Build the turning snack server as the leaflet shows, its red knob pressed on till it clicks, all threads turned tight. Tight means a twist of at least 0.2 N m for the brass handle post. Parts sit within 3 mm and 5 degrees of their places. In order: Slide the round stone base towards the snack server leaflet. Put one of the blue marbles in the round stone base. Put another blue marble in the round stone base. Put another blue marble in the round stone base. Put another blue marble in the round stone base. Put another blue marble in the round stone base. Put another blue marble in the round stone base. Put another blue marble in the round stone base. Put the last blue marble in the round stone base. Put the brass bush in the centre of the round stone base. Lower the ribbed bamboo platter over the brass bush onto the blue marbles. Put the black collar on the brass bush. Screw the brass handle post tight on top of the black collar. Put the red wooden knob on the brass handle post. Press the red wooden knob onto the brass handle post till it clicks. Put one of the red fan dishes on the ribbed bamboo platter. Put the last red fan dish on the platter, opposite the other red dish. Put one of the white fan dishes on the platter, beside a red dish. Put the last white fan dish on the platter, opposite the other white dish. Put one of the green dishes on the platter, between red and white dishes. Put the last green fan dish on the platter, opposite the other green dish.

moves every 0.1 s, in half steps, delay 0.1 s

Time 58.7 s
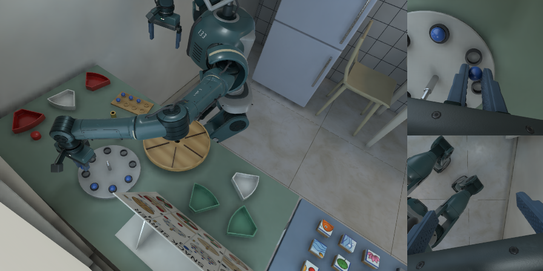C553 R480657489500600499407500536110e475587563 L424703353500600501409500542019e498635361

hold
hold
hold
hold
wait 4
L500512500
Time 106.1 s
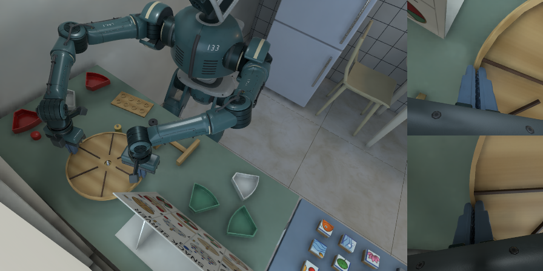C553 R412698370500600500596500472003e406633444 L475698350500600501404500528003e545632375

R498504501 L503504500
R498502501
L502500499
hold
hold
R500510500 L501510502
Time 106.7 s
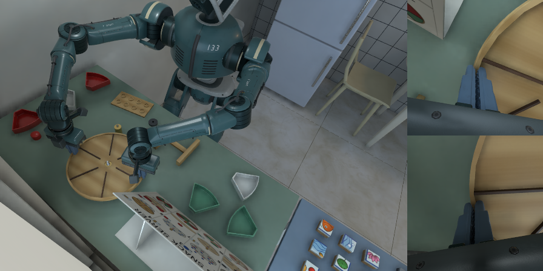C553 R412699370500600500596500472003e406634444 L475699350500600500404500528003e545632375

R500522500500500500521 L501522502500500500521
R500518500 L500518500
L500504500
hold
hold
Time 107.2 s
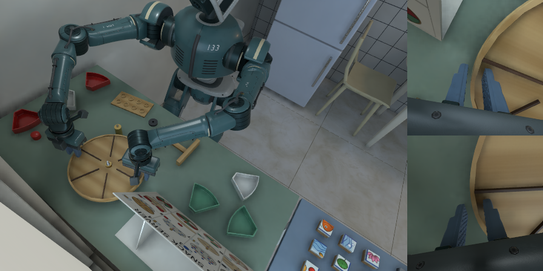C553 R412702370500600500596500472024e406635444 L475702350500600501404500528024e545634375

hold
R501496502 L500496500
R505474503 L503476497
R512452511500498500500 L513452497
R543448537500488500500e482466528 L546434492
R577460565500476500534e474466543 L583432486
